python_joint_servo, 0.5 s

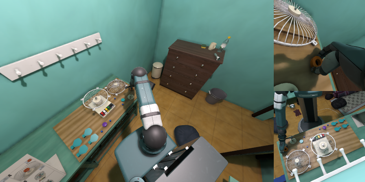R joints 21 67 82 -6 0, 680 -221 809, 0 0 -100, 93 -36 0, 40, tips 15 18 124, 21 72 126, 4 73 125. Torso joints 718. Base. Camera 5 131 1666, 54 -35 -77, -54 -84 0
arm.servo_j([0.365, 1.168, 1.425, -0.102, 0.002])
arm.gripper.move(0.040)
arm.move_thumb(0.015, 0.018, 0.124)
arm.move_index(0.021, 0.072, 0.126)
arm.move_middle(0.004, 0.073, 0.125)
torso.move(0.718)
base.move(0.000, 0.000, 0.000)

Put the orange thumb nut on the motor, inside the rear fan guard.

arm.servo_j([0.237, 0.939, 1.627, -0.074, 0.004])
arm.gripper.move(0.025)
arm.move_thumb(0.016, 0.029, 0.123)
arm.move_index(0.020, 0.064, 0.124)
arm.move_middle(0.004, 0.070, 0.125)
